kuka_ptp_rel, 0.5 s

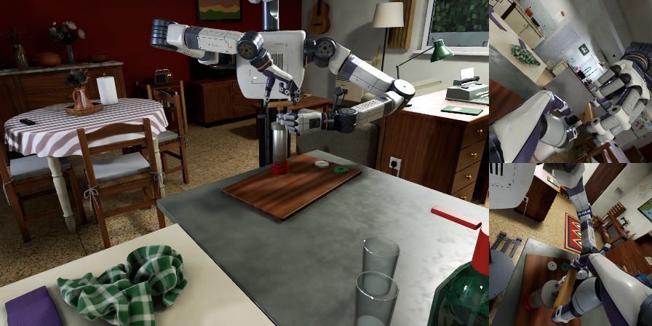R joints 108 21 -101 105 128 -52 -41, 393 71 278, 0 0 -100, -39 92 0, 85, tips 18 -4 125, 24 96 126, 6 96 126, -10 43 56, -22 41 51. L joints 24 60 -48 115 154 -35 -9, 399 77 230, -45 -89 0, -89 45 0, 8, tips 14 -34 124, 20 -57 126, 6 -57 127, -10 -43 56, -22 -42 51. Torso joints 717. Base. Camera 1546 171 519, -91 -19 -37, -19 98 -4

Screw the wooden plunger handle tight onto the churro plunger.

R: PTP_REL {A1 0.14, A2 0.00, A3 -0.16, A4 0.05, A5 -0.13, A6 0.19, A7 0.42}
R: GRIP(91.2)
R: SET_thumb({thumb_x -1.2, thumb_y -40.6, thumb_z -2.2})
R: SET_index({index_x 0.6, index_y 23.1, index_z -1.1})
R: SET_middle({middle_x -0.1, middle_y 22.1, middle_z 1.8})
L: PTP_REL {A1 -4.02, A2 -1.33, A3 6.54, A4 -2.12, A5 -3.37, A6 -4.29, A7 2.85}
L: GRIP(53.6)
L: SET_thumb({thumb_x 0.9, thumb_y 21.4, thumb_z 0.6})
L: SET_index({index_x 1.9, index_y -21.2, index_z -0.6})
L: SET_middle({middle_x -0.2, middle_y -21.8, middle_z -1.2})
L: SET_ring({ring_x 0.2, ring_y 2.3, ring_z 7.2})
L: SET_little({little_x 0.5, little_y 2.1, little_z 6.2})
